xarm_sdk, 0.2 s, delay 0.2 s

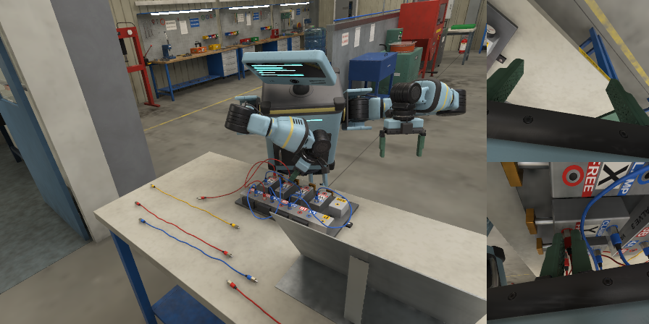R 315 -45 74, -15 -50 -85, 95 -30 1, 11. L 372 336 207, 19 0 -98, 0 100 0, 110. Base. Camera 1346 -41 686, -88 -17 -45, -14 99 -10
right.set_servo_cartesian([315.3, -44.8, 73.7, 179.6, 31.9, 72.3])
right.set_gripper_position(82)
left.set_servo_cartesian([372.0, 335.6, 207.1, 179.7, 11.2, 179.9])
left.set_gripper_position(850)
base.move(0.0, 0.0, 0.0)

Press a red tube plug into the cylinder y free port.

right.set_servo_cartesian([316.1, -44.7, 73.7, 179.0, 31.9, 72.0])
right.set_gripper_position(175)
left.set_servo_cartesian([371.7, 335.6, 207.5, 179.7, 11.2, 179.9])
